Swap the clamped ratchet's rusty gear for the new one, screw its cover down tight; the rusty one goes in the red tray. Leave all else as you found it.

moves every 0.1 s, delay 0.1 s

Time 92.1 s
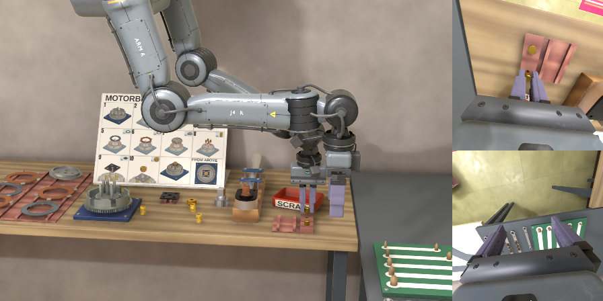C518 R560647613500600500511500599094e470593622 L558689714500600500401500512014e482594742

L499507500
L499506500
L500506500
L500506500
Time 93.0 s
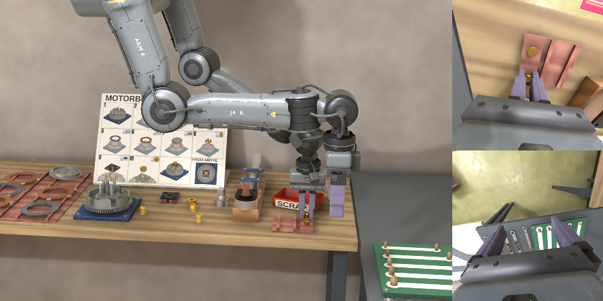C518 R560647613500600500511500599094e470593622 L558694714501600500401501512014e484593741

hold
L500500499
hold
hold
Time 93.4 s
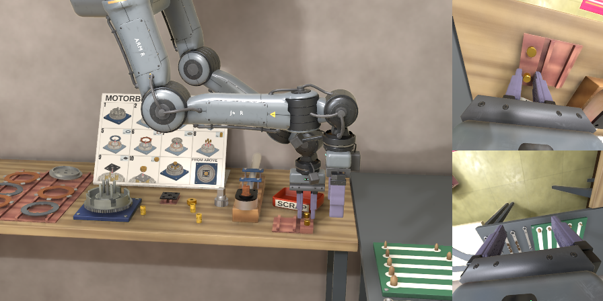C518 R560647613500600500511500599094e470593622 L557694714500600500401500512025e484593741

hold
L500495500500500500529
L500489501
L498482501
L494476501
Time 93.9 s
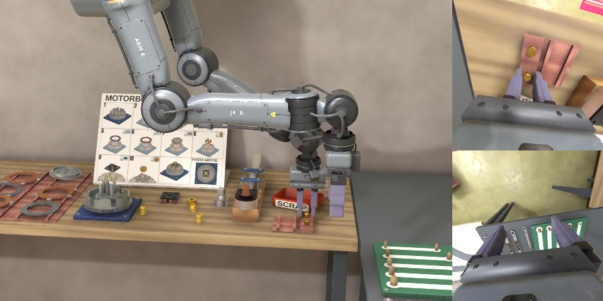C518 R560647613500600500511500599094e470593622 L557690714500600500401501512032e480594742

L482472503
L467469506500500501500
L454474509
L448481509
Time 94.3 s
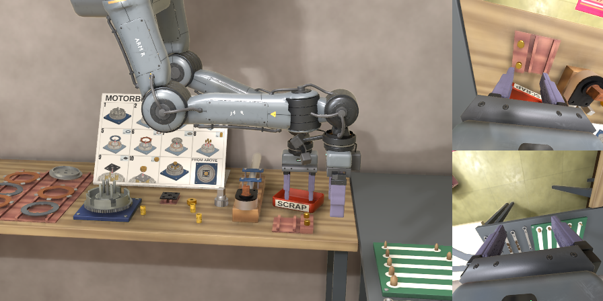C518 R560647613500600500511500599094e470593622 L547677716500600500401500512054e462597747

L445484509
L446485509
L453496509
L463508506
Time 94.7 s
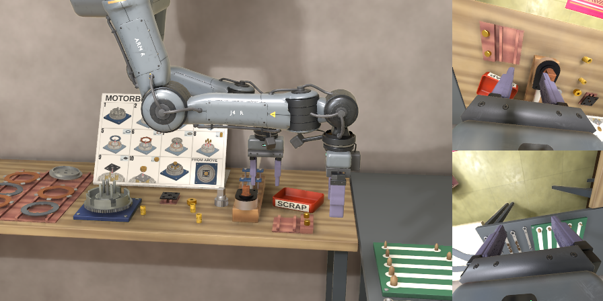C518 R560647613500600500511500599094e470593622 L523670719500600500401500512054e440595755

L479516503e490496512
L493519501e502500506
L501518501e505502500
L500515499e504501498
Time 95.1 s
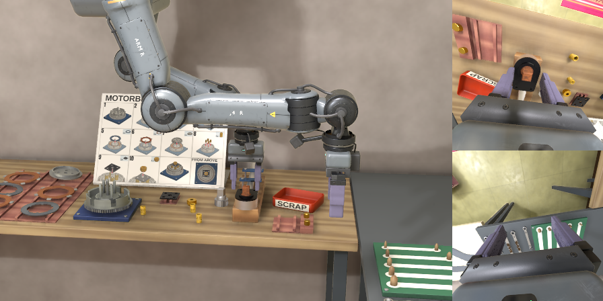C518 R560647613500600500511500599094e470593622 L516677721500600500401500512054e439594758

L499509499e502500499
hold
hold
hold
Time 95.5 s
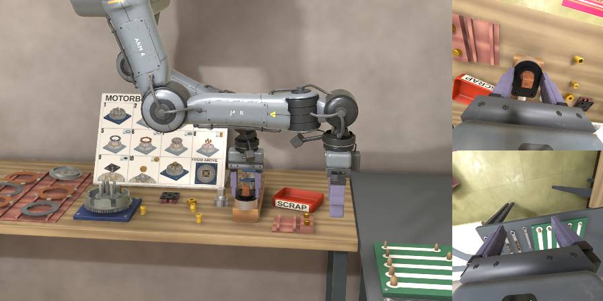C518 R560647613500600500511500599094e470593622 L516681720500600500401500512054e439594758

L500500500500500500460
L500500500500500500460
L500500500500500500460
hold
L500500500500500500460
L500500500500500500490
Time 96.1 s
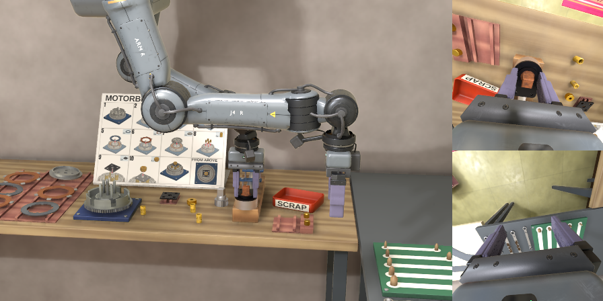C518 R560647613500600500511500599094e470593622 L516681720500600500401500512041e439594758

L500500500500500500490
L500500500500500500490
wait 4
L500490500
L500480500
L500475500
L502474499
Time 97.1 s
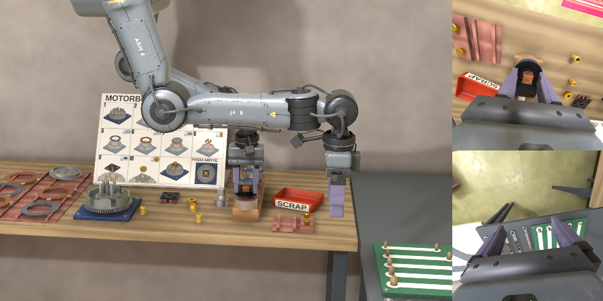C518 R560647613500600500511500599094e470593622 L516675720500600500401500512041e437594758

L511477494
L522484488
L537498480
L545513474
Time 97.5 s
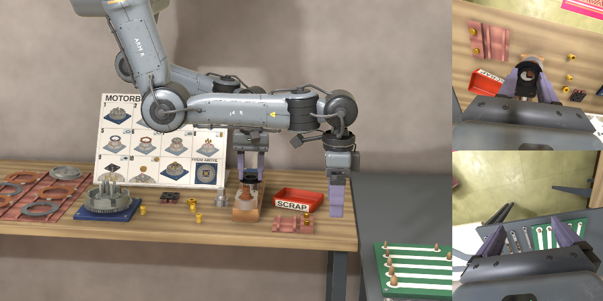C518 R560647613500600500511500599094e470593622 L523667717500600500401500512041e445596753

L544526474
L536537479
L523542487
L513541493
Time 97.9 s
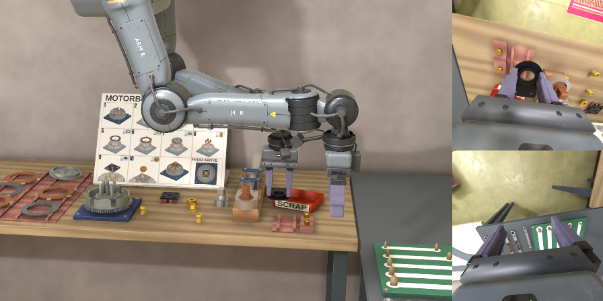C518 R560647613500600500511500599094e470593622 L541680707499600500401499512041e465597744

L504531498
L501519500e510499499
L499512501
L500508501
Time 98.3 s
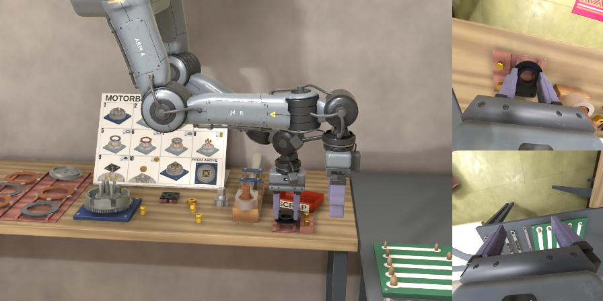C518 R560647613500600500511500599094e470593622 L543693706500600500401500512041e471596742

hold
L500501500
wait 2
L500501500500500500510
L500501500500500500509
hold
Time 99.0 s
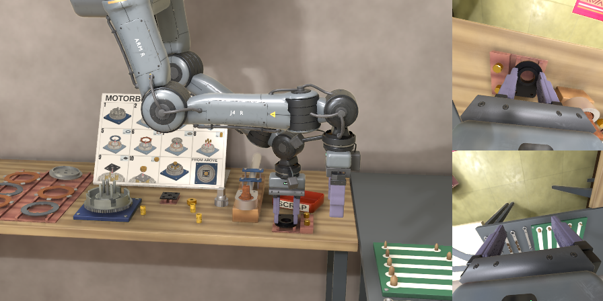C518 R560647613500600500511500599094e470593622 L543694706500600500401500512041e472596742

hold
hold
hold
L499500500
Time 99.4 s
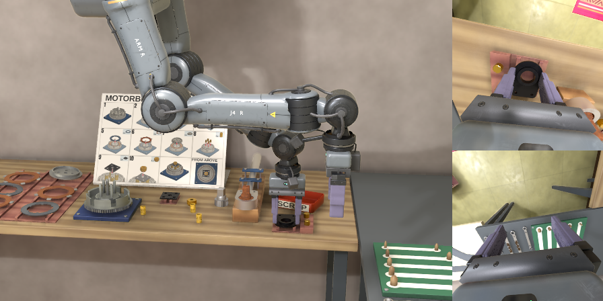C518 R560647613500600500511500599094e470593622 L543694706500600500401500512050e472596742

hold
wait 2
L500496500
L500490500
L499484501
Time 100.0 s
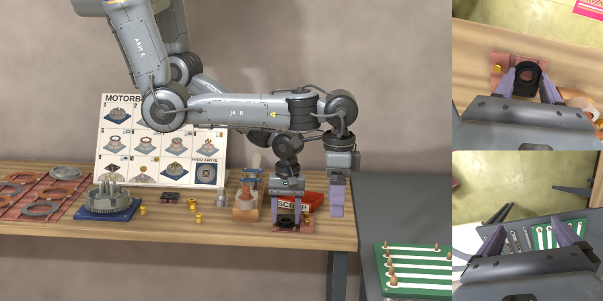C518 R560647613500600500511500599094e470593622 L543693706500600500401500512050e470596742

L496478503
L488470507
L477465513
L466468520
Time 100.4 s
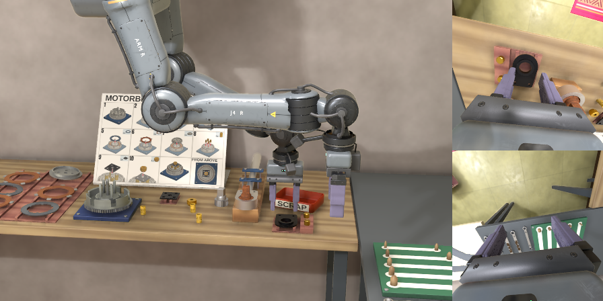C518 R560647613500600500511500599094e470593622 L540683707500600499401500512050e464597745

L458475524
L456482525501501500500
L460489523
L474504515
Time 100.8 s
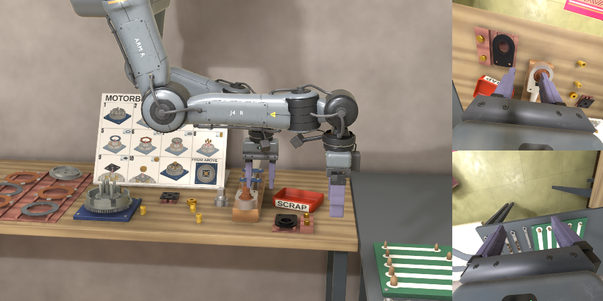C518 R560647613500600500511500599094e470593622 L521671718500600500401500513050e439595757

L489517506
L498519501e504501501
L500515500e506501501
L500508500e503500500
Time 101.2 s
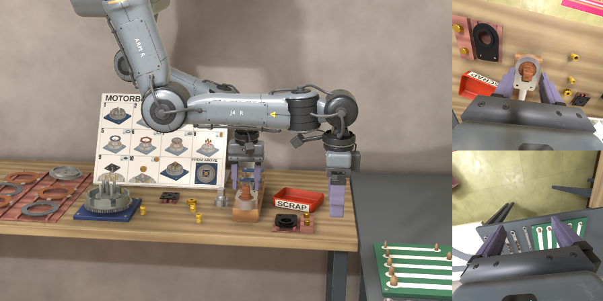C518 R560647613500600500511500599094e470593622 L516677720500600500401500513050e439594758

Le501500499
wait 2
L500500500500500500460
L500500500500500500460
L500500500500500500460
hold
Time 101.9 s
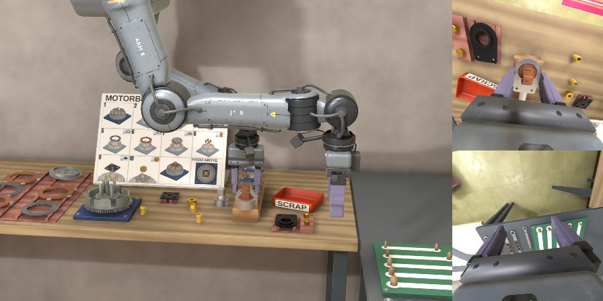C518 R560647613500600500511500599094e470593622 L516678720500600500401500513050e439594758

hold
L500500500500500500463
hold
hold
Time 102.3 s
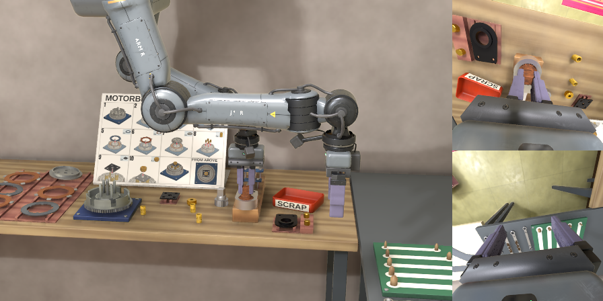C518 R560647613500600500511500599094e470593622 L516678720500600500401500513018e439594758

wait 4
L500496500
L500491500
L500487500
L500486500
L500486500
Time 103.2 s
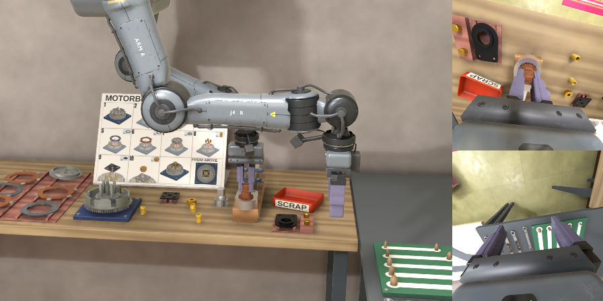C518 R560647613500600500511500599094e470593622 L516676720501600500401500513018e438594759

L500481500
L501481501
L504484503500501501500
L516489511500503500500
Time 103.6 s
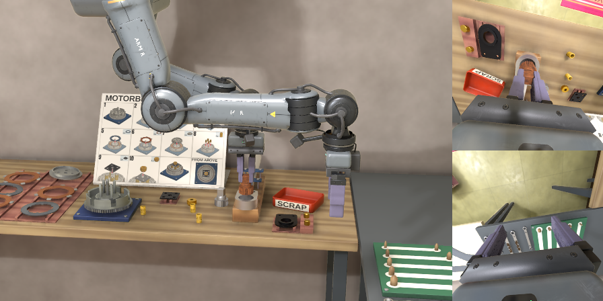C518 R560647613500600500511500599094e470593622 L516669721500600500401500513018e436593759

L530494520500505500500
L540499528500506500500
L546502531500507500500
L548504533500507500500
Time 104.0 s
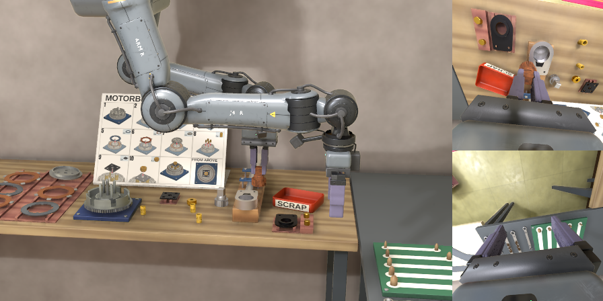C518 R560647613500600500511500599094e470593622 L530667731500600500402500521018e446596750

L548505532500507500500
L545508531500507499500
L540512528500506499500
L525518518500505500500e531498512
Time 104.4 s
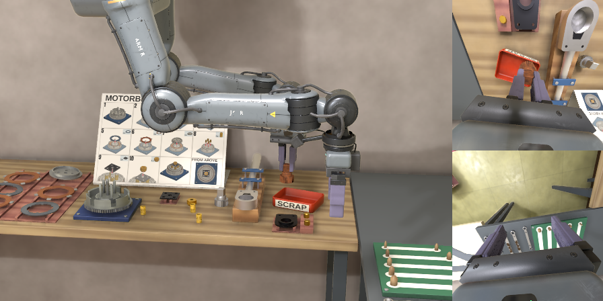C518 R560647613500600500511500599094e470593622 L550670745500600499405500532018e465597750

L512520508500503500500e519498512
L502517503e508499507
L500511500500501499500e503499503
L500505500e500499501
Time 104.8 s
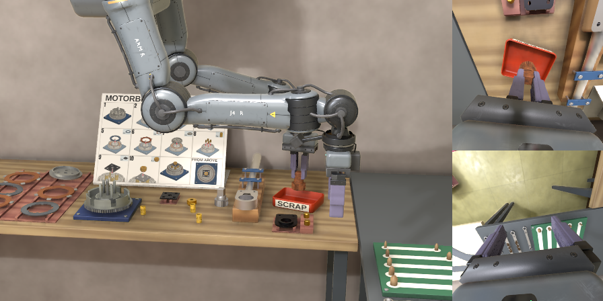C518 R560647613500600500511500599094e470593622 L555678749499600499406500535018e470596753

hold
L500499500
hold
L500501500
L500508500
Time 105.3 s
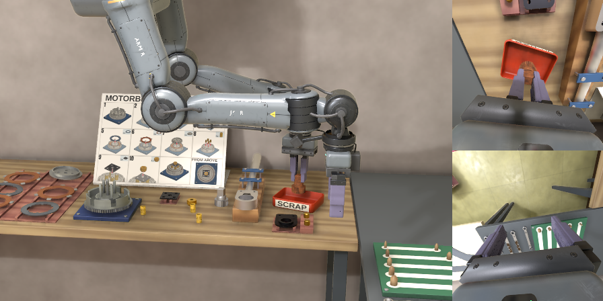C518 R560647613500600500511500599094e470593622 L555679749500600500407500536018e470596754

L500516500
L500517500
L501514500
L501510500
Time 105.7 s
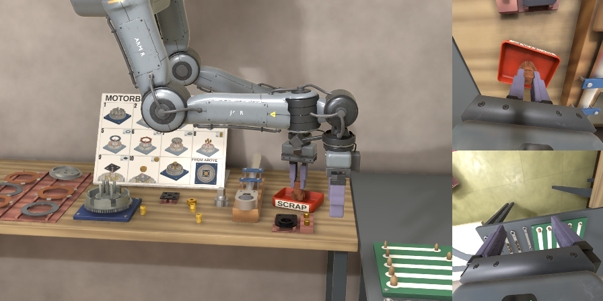C518 R560647613500600500511500599094e470593622 L555686749500600500407500536018e473596755

L500507500
hold
hold
L500501500500500500520
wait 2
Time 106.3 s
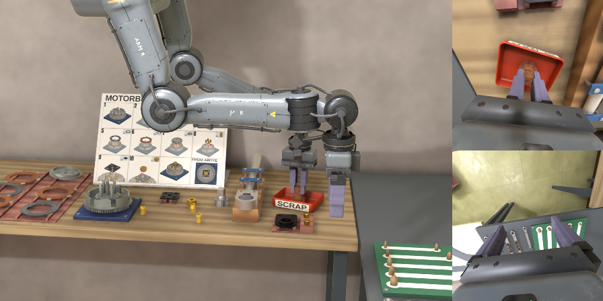C518 R560647613500600500511500599094e470593622 L555689749500600500407500536018e474595755

hold
hold
hold
hold
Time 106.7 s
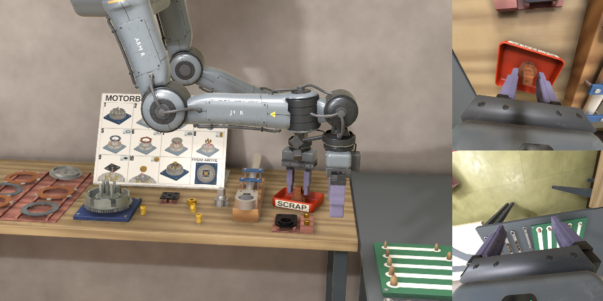C518 R560647613500600500511500599094e470593622 L555689749500600500407500536038e474595755

hold
L500493500
L499484500
L496477500
L489475500
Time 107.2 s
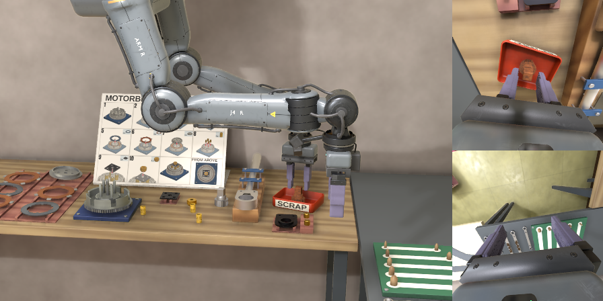C518 R560647613500600500511500599094e470593622 L555682749500600500407500536038e470596754

L472482500
L454490501
L444497501
L443500501
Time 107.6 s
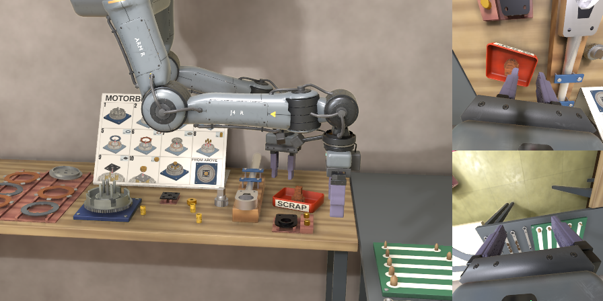C518 R560647613500600500511500599094e470593622 L540677749500600500407500536038e457597753

L443500501
L443500501e449488509
L444501501
L447502501
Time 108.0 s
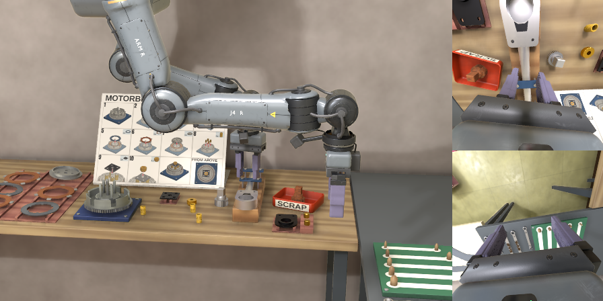C518 R560647613500600500511500599094e470593622 L515677749500600500407500536038e433593754

L459507500
L473513501
L488513500
L496510500
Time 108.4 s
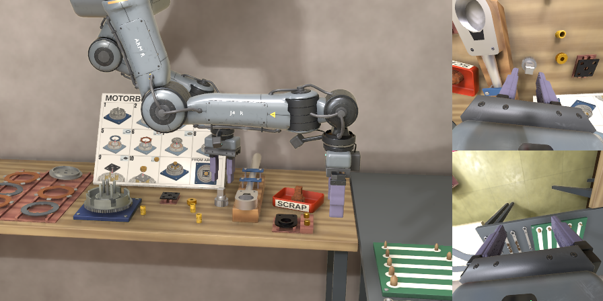C518 R560647613500600500511500599094e470594622 L499680749500600500407500536038e419587759

L501506499
L501503500
hold
hold
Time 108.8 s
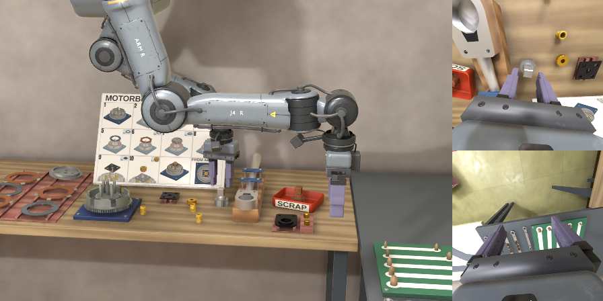C518 R560647613500600500511500599094e470594622 L499683749500600500407500536038e419587760

L500500500
hold
L500501500
L500504500500499500500
L500507501500498500500
L500509501
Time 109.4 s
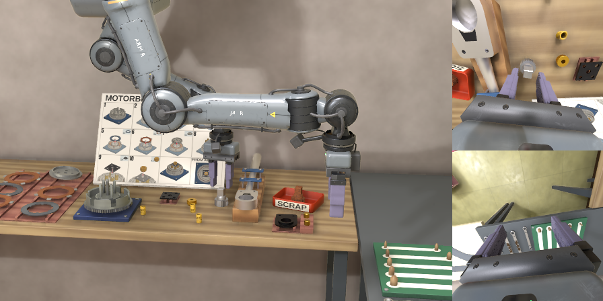C518 R560647613500600500511500599094e470594622 L499684749500600500406500535038e420587760

L500510500
L500511500
L500510500
L500506500
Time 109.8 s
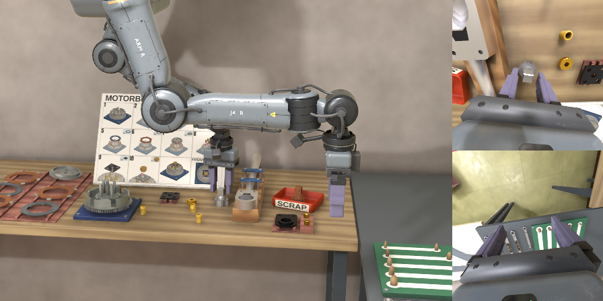C518 R560647613500600500511500599094e470594622 L499689749500600500406500534038e422588761

hold
hold
hold
L500500500500500500462
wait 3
